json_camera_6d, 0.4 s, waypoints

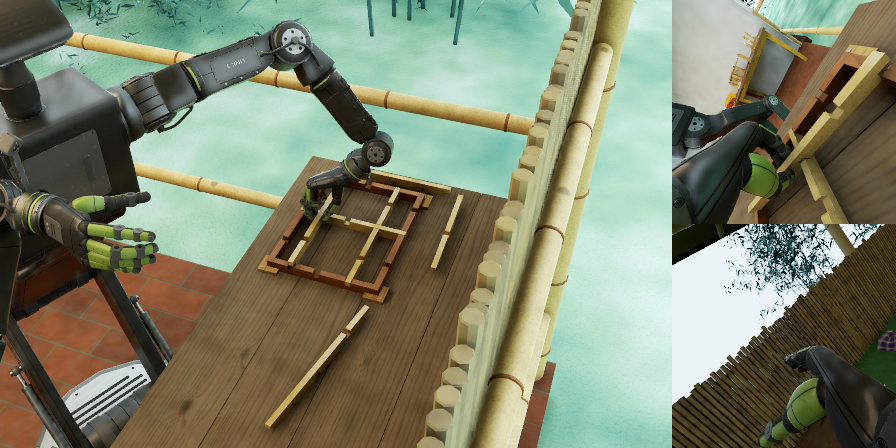R -264 -8 1075, 97 -9 24, 25 52 -82, 96, tips 15 -12 123, 21 106 124, 4 106 125, -13 107 122, -28 104 102. L -38 -18 1803, -19 92 34, 92 29 -26, 6, tips 15 -36 123, 24 -57 125, 6 -57 125, -10 -40 61, -19 -35 60. Base. Camera 1998, -3 -75 -66
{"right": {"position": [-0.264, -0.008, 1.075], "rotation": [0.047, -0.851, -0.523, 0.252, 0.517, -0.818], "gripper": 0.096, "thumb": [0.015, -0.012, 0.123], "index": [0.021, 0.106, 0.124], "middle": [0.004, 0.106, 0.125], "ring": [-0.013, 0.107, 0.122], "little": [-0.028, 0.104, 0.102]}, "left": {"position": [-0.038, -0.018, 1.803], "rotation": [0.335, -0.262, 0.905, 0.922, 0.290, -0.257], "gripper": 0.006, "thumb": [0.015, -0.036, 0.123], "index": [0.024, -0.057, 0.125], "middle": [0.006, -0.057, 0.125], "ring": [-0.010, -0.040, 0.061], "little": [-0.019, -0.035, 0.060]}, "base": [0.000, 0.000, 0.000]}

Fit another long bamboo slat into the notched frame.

{"right": {"position": [-0.264, -0.008, 1.075], "rotation": [0.046, -0.851, -0.523, 0.252, 0.517, -0.818], "gripper": 0.096, "thumb": [0.015, -0.012, 0.123], "index": [0.021, 0.106, 0.124], "middle": [0.004, 0.106, 0.125], "ring": [-0.013, 0.107, 0.122], "little": [-0.028, 0.104, 0.102]}, "left": {"position": [-0.038, -0.011, 1.809], "rotation": [0.338, -0.260, 0.904, 0.921, 0.290, -0.261], "gripper": 0.000, "thumb": [0.018, -0.063, 0.111], "index": [0.020, -0.043, 0.119], "middle": [0.005, -0.044, 0.118], "ring": [-0.010, -0.040, 0.061], "little": [-0.018, -0.035, 0.060]}, "base": [0.000, 0.000, 0.000]}
